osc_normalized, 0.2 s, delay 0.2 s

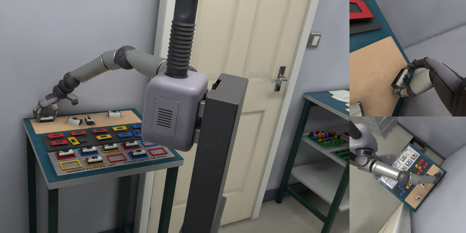R 655 -271 873, 16 -15 -98, 71 70 0, 51, tips 12 7 104, 19 71 106, 5 71 105, -8 34 50. Base. Camera -201 1023 1626, 21 -89 -41, -95 -28 13

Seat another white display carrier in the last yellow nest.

[-0.059, 0.055, 0.095, 0.000, 0.000, 0.000, 0.10, 0.000, 0.000, 0.000, 0.000, 0.000, 0.000, 0.000, 0.000, 0.000, 0.000, 0.003, -0.009, 0.000, 0.000, 0.000]
